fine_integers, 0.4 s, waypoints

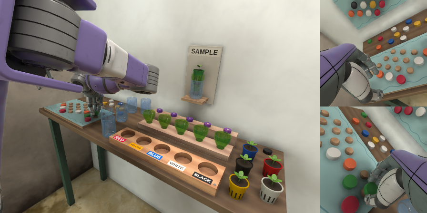R 471 88 848, 0 0 -100, 97 26 0, 24, tips 15 26 124, 24 65 125, 6 66 125, -10 42 56. L 414 331 967, 0 0 -100, -100 1 0, 33, tips 15 -23 124, 24 -70 125, 6 -71 126, -10 -41 65. Base. Camera -156 -465 1189, 89 29 -36, 32 -95 4
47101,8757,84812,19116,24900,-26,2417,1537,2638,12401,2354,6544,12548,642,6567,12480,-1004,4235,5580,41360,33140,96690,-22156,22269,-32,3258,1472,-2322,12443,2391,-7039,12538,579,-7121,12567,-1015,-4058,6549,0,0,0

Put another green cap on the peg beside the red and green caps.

47062,8815,83127,19110,24907,-38,2697,1531,2527,12401,2309,6759,12572,643,6677,12484,-1002,4239,5572,41347,33160,96673,-22156,22271,-33,3263,1488,-2318,12440,2388,-7044,12536,576,-7126,12564,-1013,-4057,6559,-9,-54,6
